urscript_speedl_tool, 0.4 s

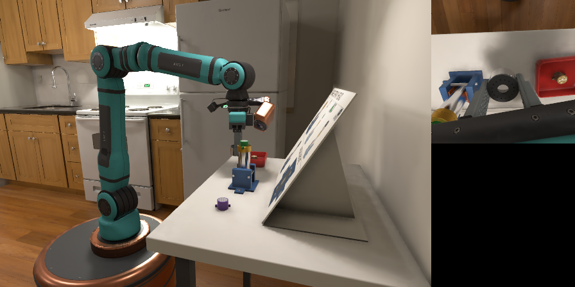R 68 204 809, 1 100 0, 15 0 99, 45. Camera 285, 0 22 98, 100 2 0

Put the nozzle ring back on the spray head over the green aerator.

speedl(in_tool([-0.026, -0.146, -0.167, 0.02, 0.01, -0.45]), a=5)
rq_move(174)
